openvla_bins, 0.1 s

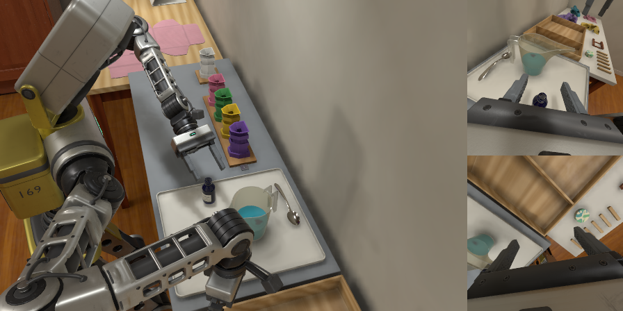R -7 272 803, 0 72 70, -34 65 -68, 110. L -66 42 1130, 48 85 -22, -84 37 -38, 66. Base. Camera 1806, 1 -72 -70

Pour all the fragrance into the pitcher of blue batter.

128 128 128 128 128 128 255 128 129 129 128 128 128 153 128 128 128
